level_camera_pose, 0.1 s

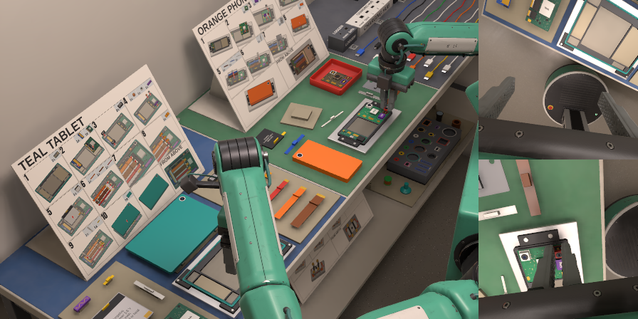R 333 1279 1647, 0 100 1, 82 1 -57, 9. L -38 1091 1000, 0 100 0, 34 0 94, 110. Base. Camera 1318, -3 66 75, 100 4 0
R583820662500600501582501443009 L490773500500600500534500594110 B500500500

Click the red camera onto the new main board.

R583820662499600501582501443009
